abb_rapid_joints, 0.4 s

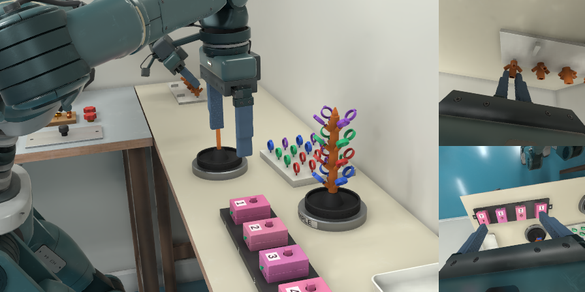R joints 1 102 15 126 -71 95 -142, 315 -362 227, 0 0 -100, 0 100 0, 110. L joints 77 85 -97 85 -79 31 164, 509 533 56, 63 -10 -77, 17 99 1, 14. Torso joints 376. Base. Camera 73 -1092 515, 27 89 -37, 95 -31 -5
T_ROB_R: MoveAbsJ [0.8,102.2,14.7,125.6,-71.0,95.1,-142.1], vmax, fine, tool0;
T_ROB_R: g_MoveTo 110.0;
T_ROB_L: MoveAbsJ [76.6,84.9,-96.5,85.4,-78.9,31.1,163.6], vmax, fine, tool0;
T_ROB_L: g_MoveTo 14.2;
Set_torso [375.7];
Set_base [0.0,0.0,0.0];

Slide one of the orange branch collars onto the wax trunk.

T_ROB_L: MoveAbsJ [80.6,87.1,-92.3,90.1,-81.6,40.7,164.4], vmax, fine, tool0;
T_ROB_L: g_MoveTo 8.3;
Set_base [-0.1,0.0,0.0];
